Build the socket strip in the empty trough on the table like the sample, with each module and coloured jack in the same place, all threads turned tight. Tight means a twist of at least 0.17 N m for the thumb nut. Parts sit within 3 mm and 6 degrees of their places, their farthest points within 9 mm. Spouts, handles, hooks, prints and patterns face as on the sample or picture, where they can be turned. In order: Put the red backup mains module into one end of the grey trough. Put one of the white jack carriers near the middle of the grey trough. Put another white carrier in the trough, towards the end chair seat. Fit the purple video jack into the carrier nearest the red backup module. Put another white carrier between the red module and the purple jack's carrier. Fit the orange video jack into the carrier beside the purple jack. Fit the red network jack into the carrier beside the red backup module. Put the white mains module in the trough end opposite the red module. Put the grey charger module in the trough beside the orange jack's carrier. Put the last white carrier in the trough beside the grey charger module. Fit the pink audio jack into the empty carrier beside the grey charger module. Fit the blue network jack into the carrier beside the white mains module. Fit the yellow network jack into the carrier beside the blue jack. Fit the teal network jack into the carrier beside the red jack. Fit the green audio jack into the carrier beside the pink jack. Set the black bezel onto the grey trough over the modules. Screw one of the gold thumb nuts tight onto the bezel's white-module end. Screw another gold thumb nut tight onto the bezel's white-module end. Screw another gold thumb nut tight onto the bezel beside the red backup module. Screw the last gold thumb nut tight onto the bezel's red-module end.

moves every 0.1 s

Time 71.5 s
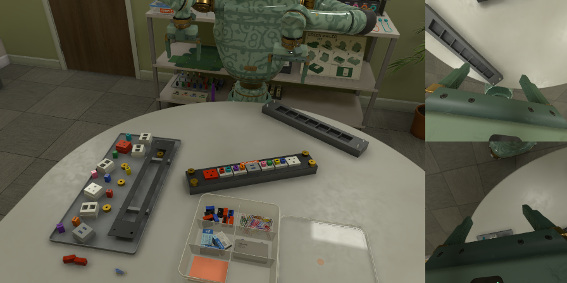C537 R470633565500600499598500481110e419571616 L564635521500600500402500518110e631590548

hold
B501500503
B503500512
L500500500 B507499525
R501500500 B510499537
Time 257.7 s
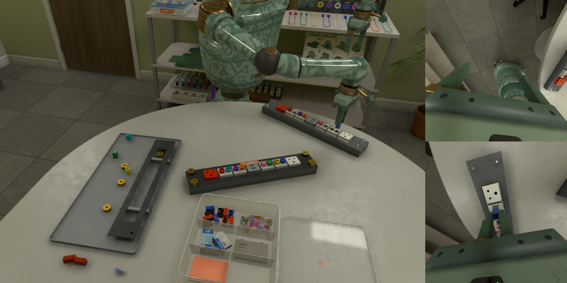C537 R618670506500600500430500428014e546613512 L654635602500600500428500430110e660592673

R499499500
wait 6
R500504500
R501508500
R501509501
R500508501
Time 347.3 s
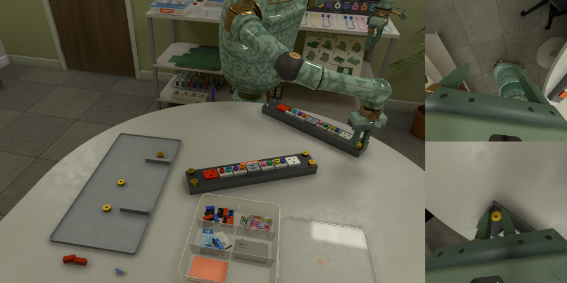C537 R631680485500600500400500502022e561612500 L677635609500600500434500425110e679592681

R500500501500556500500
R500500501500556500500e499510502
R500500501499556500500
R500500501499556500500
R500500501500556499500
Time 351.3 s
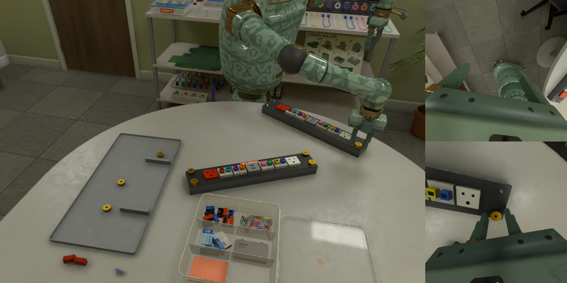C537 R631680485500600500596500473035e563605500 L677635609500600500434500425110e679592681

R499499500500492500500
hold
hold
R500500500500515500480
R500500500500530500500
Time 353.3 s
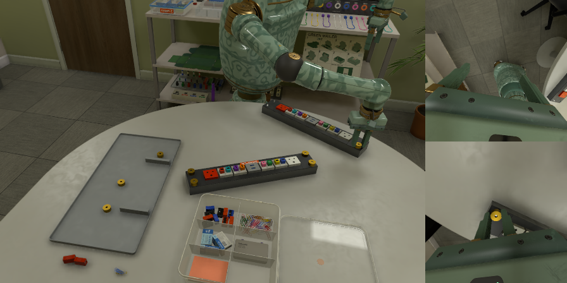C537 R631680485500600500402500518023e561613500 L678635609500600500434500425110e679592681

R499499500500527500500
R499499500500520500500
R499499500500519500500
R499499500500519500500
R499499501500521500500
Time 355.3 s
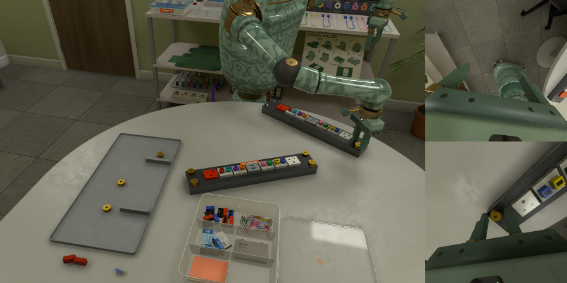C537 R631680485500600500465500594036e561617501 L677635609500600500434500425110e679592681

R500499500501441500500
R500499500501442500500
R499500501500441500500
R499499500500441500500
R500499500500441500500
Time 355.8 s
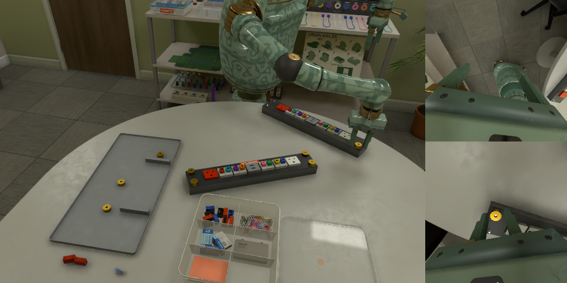C537 R631680485500600500401500512036e561613500 L677635609500600500434500425110e679592681

R500499500501442500500
R500499500501442500500
R499500500500441500500
R500499500500441499500
R499499500501441500500
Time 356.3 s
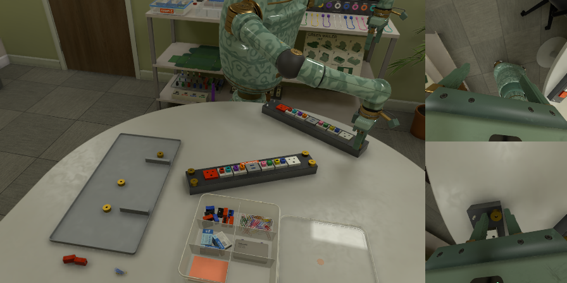C537 R631680485500600500444500417036e562609500 L677635609500600500434500425110e679592681

R500499500500442500500
R500500500500441500500
R499500501501441500500
R499499500501442500500
R500499500500441500500
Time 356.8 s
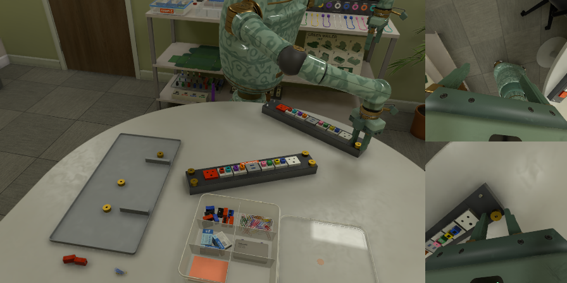C537 R631680485500600500548500412036e563606500 L677635609500600500434500425110e679592681

R500499500500441500500
R500499501501443500500
R500499500501450500500
R500500500500460500500
R499500500500477500500
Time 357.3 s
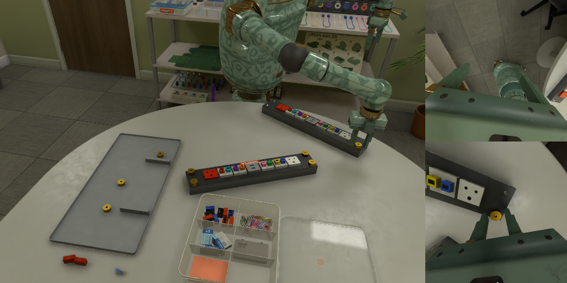C537 R632680485500600500599500489036e564604500 L677635609500600500434500425110e679592681

R499499501500492500500
hold
hold
R500500500500515500479e498505500
R499499501500531500500
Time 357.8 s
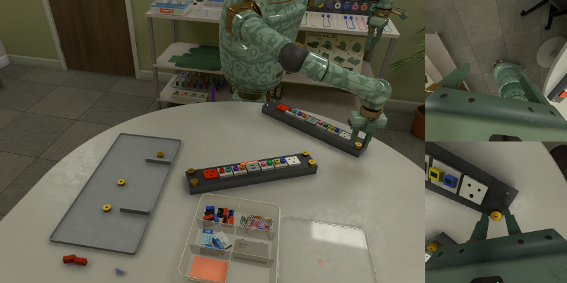C537 R631680485500600500599500488023e563605500 L677635609500600500434500425110e679592681

R499499501500544500500
R499499501500554500500
R499499501499558500500
R500499501499559500500
R500500501500558500500
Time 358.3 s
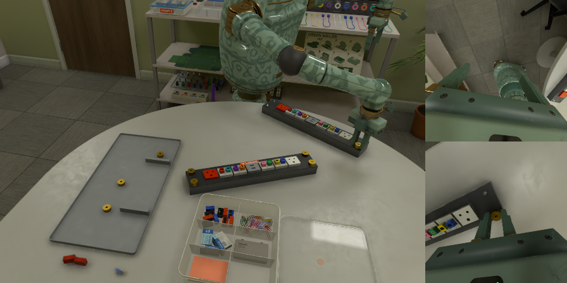C537 R631680485500600500546500411022e563607500 L677635609500600500434500425110e679592681

R500500501500559500500
R499500501499558500500
R499500501499558500500
R499499501500558500500
R499499501500559500500
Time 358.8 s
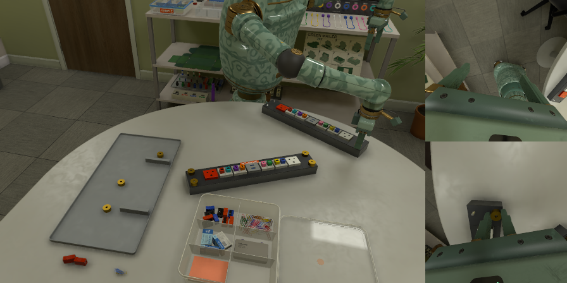C537 R631680485500600500443500418022e562609500 L677635609500600500434500425110e679592681

R500499501499559500500
R500499501499559500500
R499499501500559500500
R499499501500558500500
R499499501500558500500
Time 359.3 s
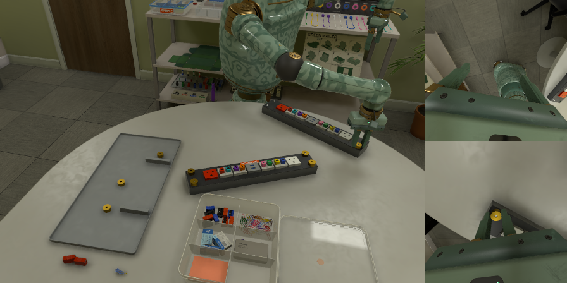C537 R631680485500600500401500513022e561613500 L678635609500600500434500425110e679592681

R500499501500559500500e499511502
R500499501500559500500
R500499501500558500500
R499499501499559500500
R499499501499558500500
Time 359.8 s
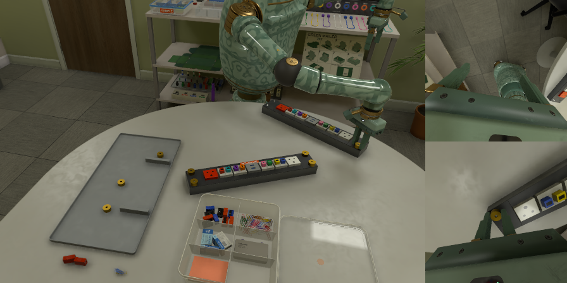C537 R631680485500600500466500594022e561617501 L677635609500600500434500425110e679592681

R499499501500551499500
R500499501500540499500
R499499501500523500500
hold
hold
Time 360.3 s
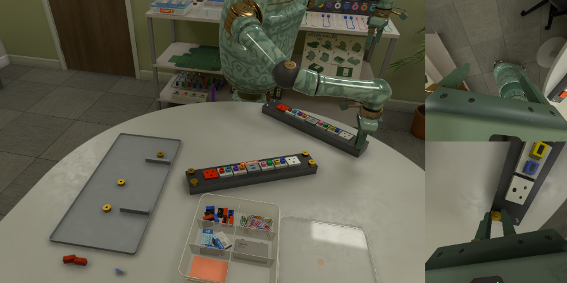C537 R631681485500600500525500597022e560620502 L678635609500600500434500425110e679592681

hold
R499499501500485500513
R499499501500468500500
R499499501500454500500
R500499500500445501500
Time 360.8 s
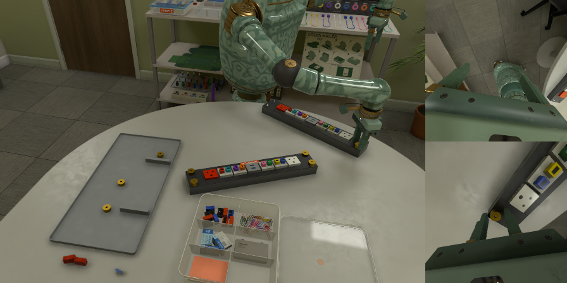C537 R631680485500600500484500599035e560618501 L677635609500600500434500425110e679592681

R500499499500441500500
R499499500501440500500
R499499500500440500500
R500499500500440500500
R500499500500440500500
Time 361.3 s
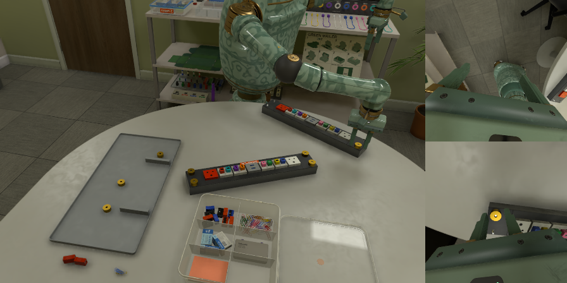C537 R631680485500600500404500529035e561613500 L677635609500600500434500425110e679592681

R500500501500440500500
R499499500500440500500
R499499500501441500500
R500499500501441500500
R500500501500440500500
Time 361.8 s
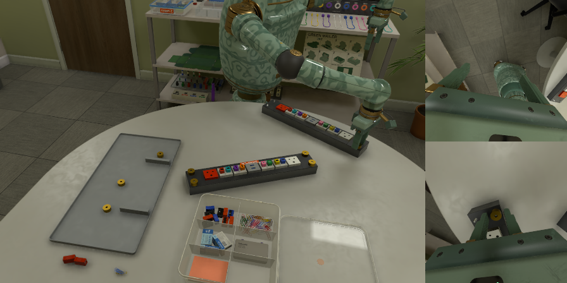C537 R631680485500600500432500427035e562610499 L677635609500600500434500425110e679592681

R499500500500440500500
R499499500500440500500
R500499500501440500500
R500499500501442500500
R499499500500449500500
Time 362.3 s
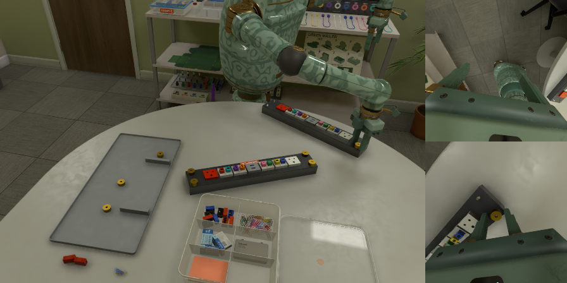C537 R631680485500600500535500406035e563607499 L677635609500600500434500425110e679592681

R499500501500459500500
R500499501500477500500
R500499500500492500500
hold
hold
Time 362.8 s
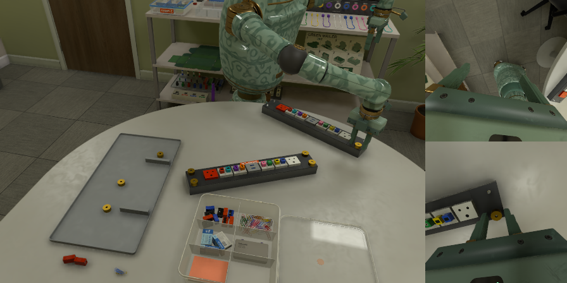C537 R631680485500600500568500427035e563606499 L677635609500600500434500425110e679592681

R500499500500515500480
R501499500500532500500
R500499501500546500500
R500499501500555500500e498508501
R500499501499559500492
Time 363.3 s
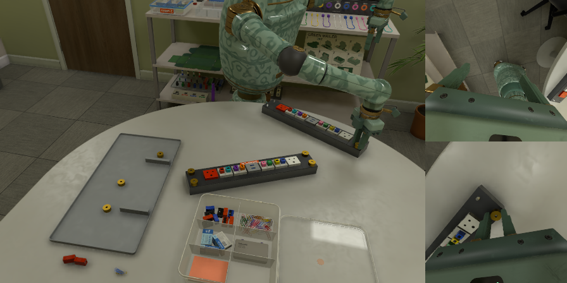C537 R631680485500600500512500401023e563608500 L677635609500600500434500425110e679592681

R500499501499560499500
R500499501499560499500
R500499500500560500500
R500499500500560500500
R500499500499560500500
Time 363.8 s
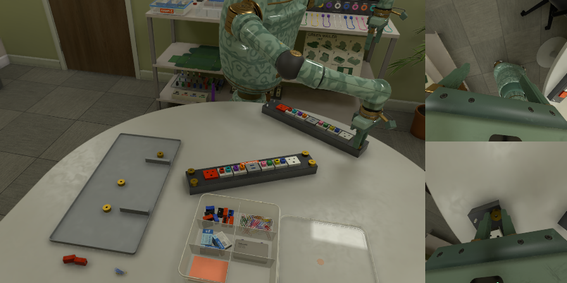C537 R631680485500600500416500446023e562611500 L677635609500600500434500425110e679592681

R500499500499560500500
R500499500499560500500
R500499500499560500500
R499499500500557500500
R499499501500544500500
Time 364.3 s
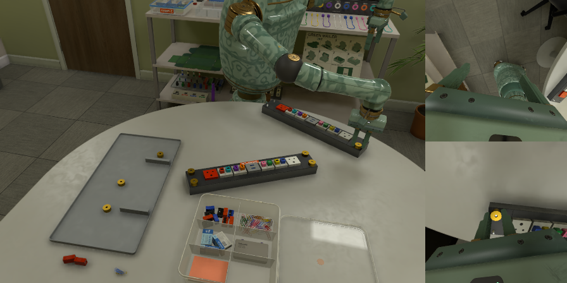C537 R631680485500600500414500550023e561614500 L677635609500600500434500425110e679592681

R500500500500479500500
hold
hold
hold
hold
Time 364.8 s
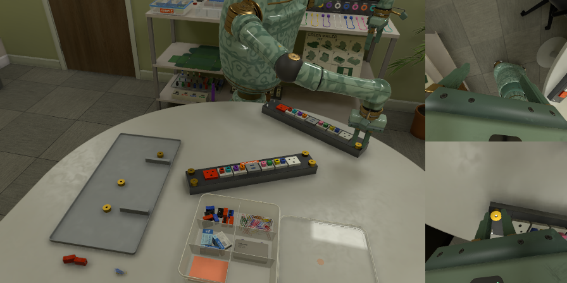C537 R631680485500600500406500534022e561613500 L677635609500600500434500425110e679592681

R499500500499512500500
R499500500499525500500
R500500500500532500500
R500499500500533500500
R500499500500531500500
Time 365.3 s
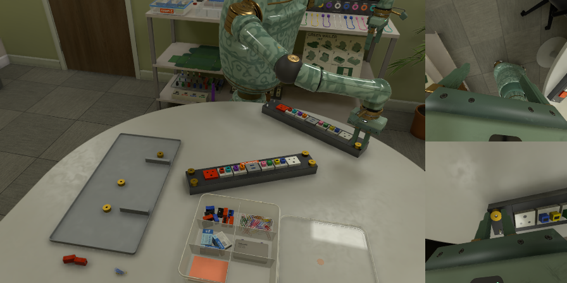C537 R631680485500600500432500573023e561615501 L677635609500600500434500425110e679592681

R500499500500528500500
R500499501500517499500
hold
R500500500500501500500
hold
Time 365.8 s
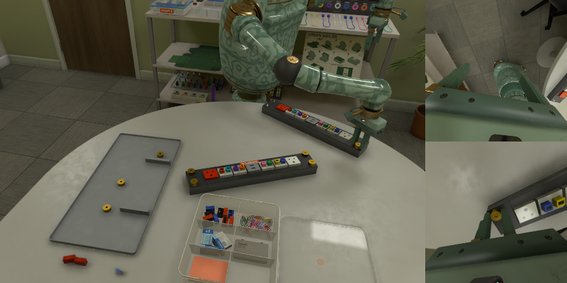C537 R631680485500600500448500585023e561615501 L677635609500600500434500425110e679592681

hold
hold
hold
R500499500500508500500
R500499500500514500500
R500499500500511500500
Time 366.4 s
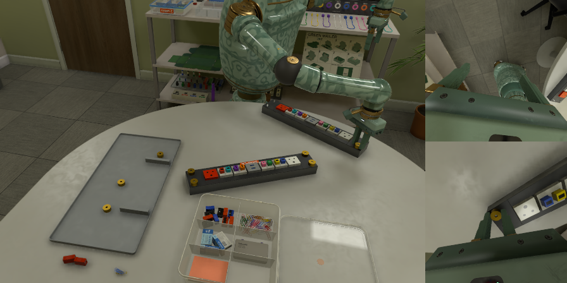C537 R631680485500600500459500591022e561616501 L677635609500600500434500425110e679592681

hold
hold
R499500500499506500500
R499500500499511500500
R499500500500514500500
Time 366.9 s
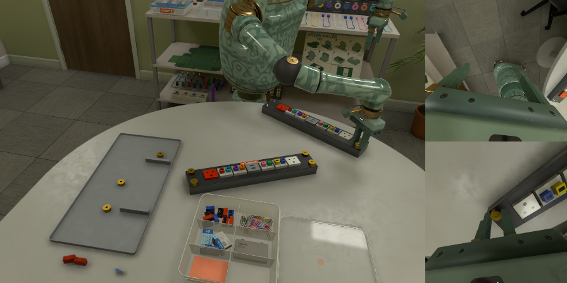C537 R631680485500600499469500595022e561616501 L677635609500600500434500425110e679592681

R500499500500498500500
hold
hold
hold
hold
R500499500500504500500
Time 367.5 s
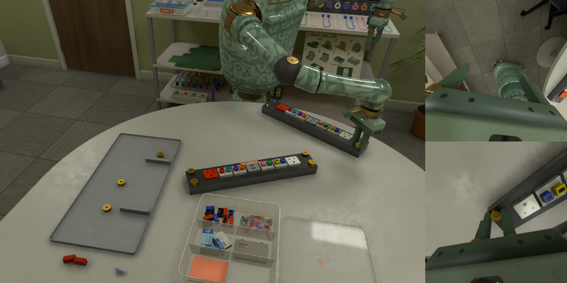C537 R631680485499600500466500594022e561616501 L677635609500600500434500425110e679592681

R500499500500508500500
R500499500500507500500
hold
R500499500500502499500
hold
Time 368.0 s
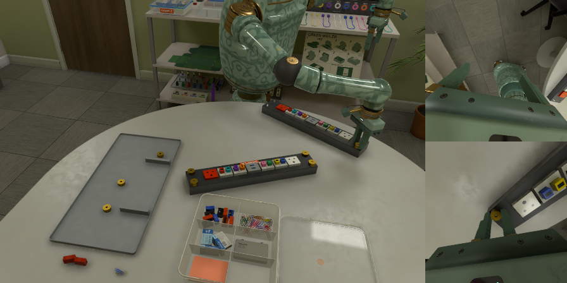C537 R631680485500600500472500596022e561616501 L677635609500600500434500425110e679592681

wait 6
R500499500499501500510
hold
hold
hold
R499494501
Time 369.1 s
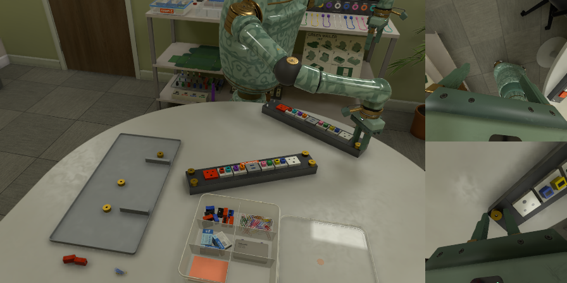C537 R631680485500600499473501596032e561616501 L677635609500600500434500425110e679592681

R499485501
R488479498500499500500
R467481493501497500500
R450487489501494500500
R441494487500490500500
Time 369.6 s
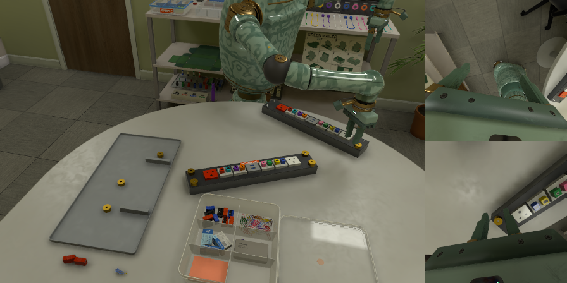C537 R620672482500600499469501595032e548612494 L677635609500600500434500425110e679592681

R438498488500487501500
R437499489501484501500
R436500490501482501500
R436500491501481501500
R437500493501481501500
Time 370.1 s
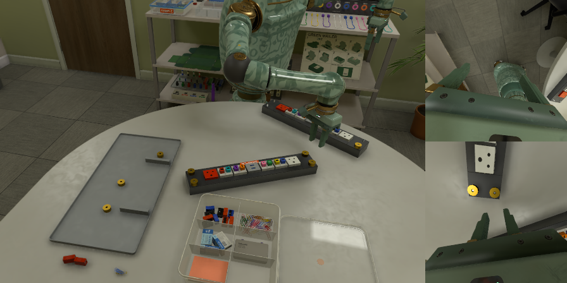C537 R587671476500600499443501582032e515608490 L677635609500600500434500425110e679592681

R436500494501482501500
R436500494500482501500
R437499495500481500500
R437499497501482500500
R437499498501482501500
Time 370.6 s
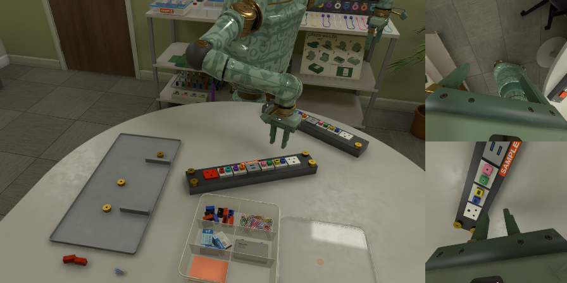C537 R552671473501600499418501558032e486601499 L677635609500600500434500425110e679592681

R438500499500482501500
R438499499500482500500
R437499500501482500500
R437499502501481501500e468482533
R438500503500482501500
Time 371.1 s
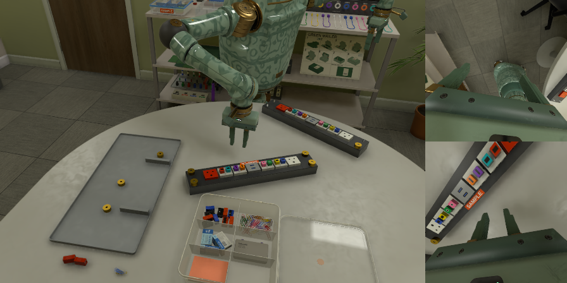C537 R519671472500600500404500527032e466590515 L677635609500600500434500425110e679591681

R438499504500482500500
R438499505500481500500
R438499505500481500500
R438500507500482501500e487489528
R438499508500482501500e489492527
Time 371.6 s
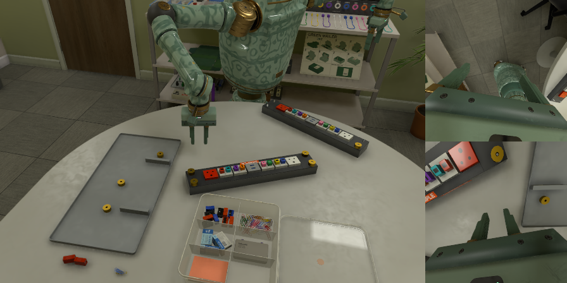C537 R485671475500600499400500493032e455582532 L677635609500600500434500425110e679592681

R439500509500483500500e491494524
R439502509500485500500e492496521
R446509509500489500500e494502513
R460521508501492501500e497509503
R476526504500495501500e499513497
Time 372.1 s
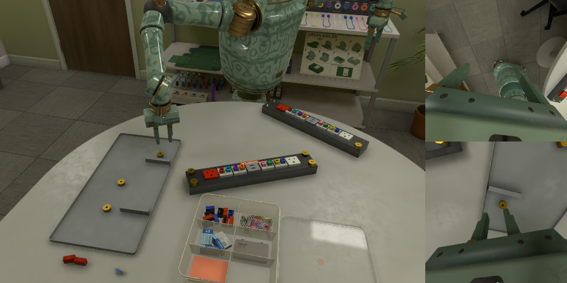C537 R457674479500600499404500471032e451582541 L677635609500600500434500425110e679592681

R490523501e500512495
R498514501
hold
hold
R500500500
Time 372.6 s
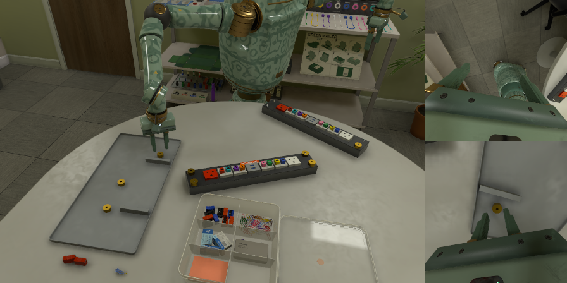C537 R453683480500600499405499468032e451585539 L677635609500600500434500425110e679592681

hold
hold
R500499500
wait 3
R499501498501500500500
R499504495501499500500
R499512496
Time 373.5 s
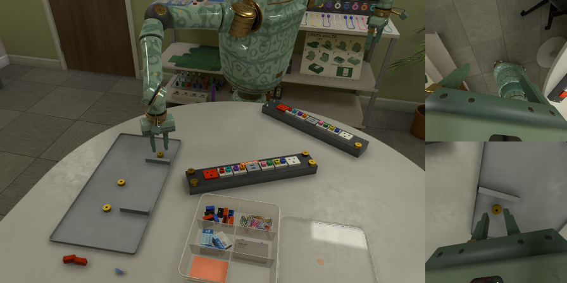C537 R453684479500600500406500467032e452586538 L677635609500600500434500425110e679592681

R500518499
R500513500
R500504500
hold
R500499501500500500480
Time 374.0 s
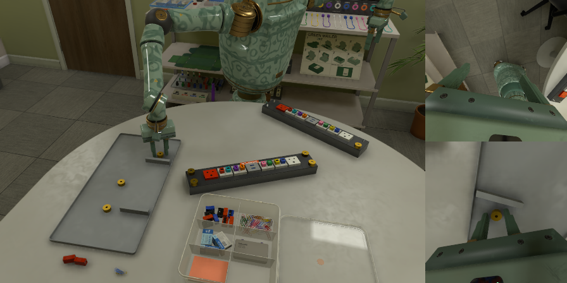C537 R453689478500600500406500467032e453589535 L677635609500600500434500425110e679592681

hold
hold
hold
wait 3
R500490500
R501478499
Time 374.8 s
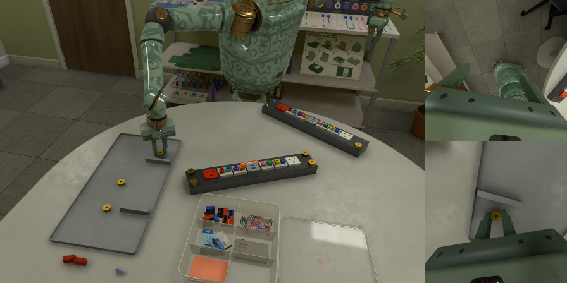C537 R453686478500600500406500467023e452588536 L677635609500600500434500425110e679592681

R509466498500499500500e498485510
R521459496500497500500e499483509
R538467493500494499500
R552481491501491499500
R560492490501488500500
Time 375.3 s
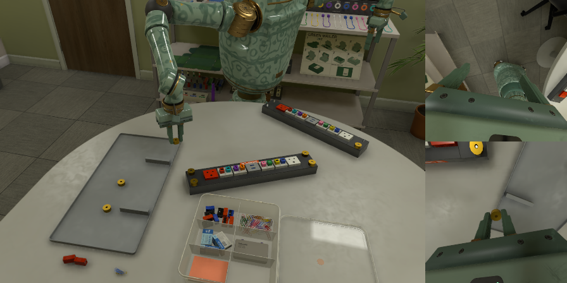C537 R472671475500600500410500457023e453580537 L677635609500600500434500425110e679592681

R562497491500485500500e510505477
R562499493500484499500e511510475
R562499494500484499500e513511473
R562500495500485499500e516512471
R562500496500484500500e519516469
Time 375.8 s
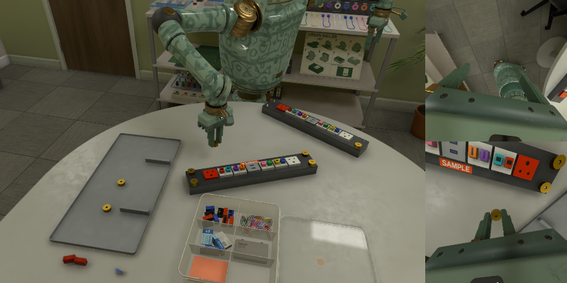C537 R502670472500600500424500435023e460584522 L677635609500600500434500425110e679592681

R562500498500484500500
R562499499500484499500
R561500501500484499500
R561499502499484499500
R562499503499484499500
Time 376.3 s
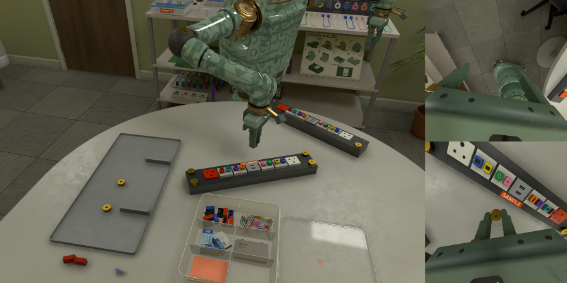C537 R539670472500600500449500414023e475595506 L677635609500600500434500425110e679591681

R562499504500484500500
R563500505500484500500
R562500506500485500500
R561499508500485499500
R561499510500484499500
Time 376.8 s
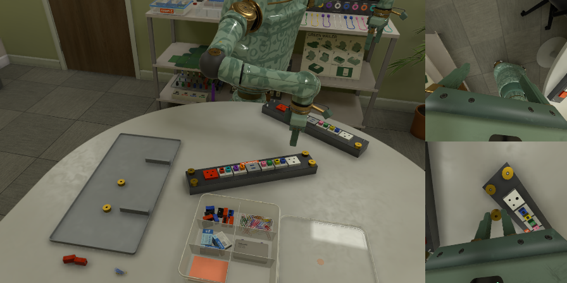C537 R573670475500600501477501403023e500607493 L677635609500600500434500425110e679591681

R560499511499484499500
R560499511499484499500e555504492
R561499513499484499500
R560499514500484500500
R559499516500484500500
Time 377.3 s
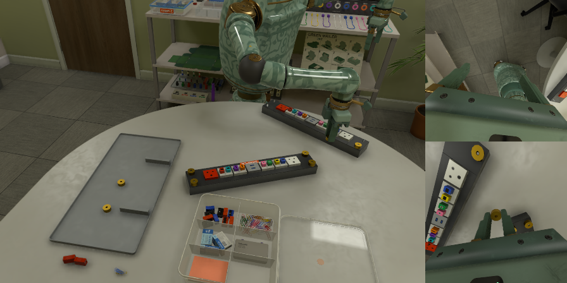C537 R606670482500600501507501400023e530610490 L677635609500600500434500425110e679591681

R559499517500485499500
R559499518499488499500
R557500518499490499500
R551504517500493499500
R541509515500496499500
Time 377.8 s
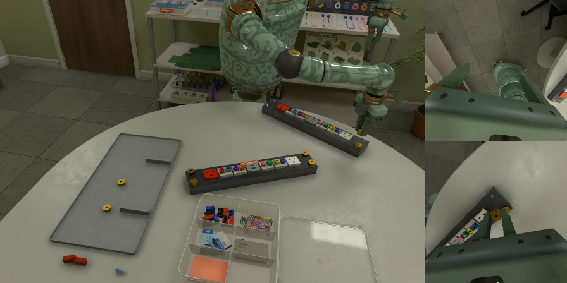C537 R635671492500600501526501403023e561610499 L678635609500600500434500425110e679591681

R524512509
R510514503
R501510500500500499500
hold
hold
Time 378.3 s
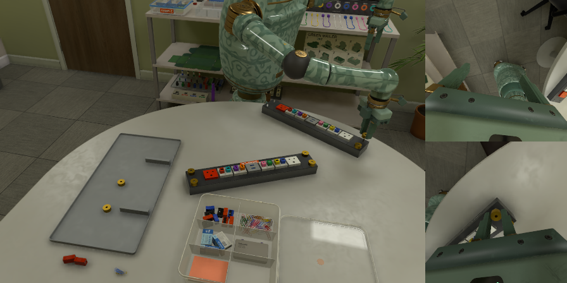C537 R640675494501600500527500404023e568612504 L677635609500600500434500425110e679591681

hold
R500499500
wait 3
R499501500
R500503500
R500504501
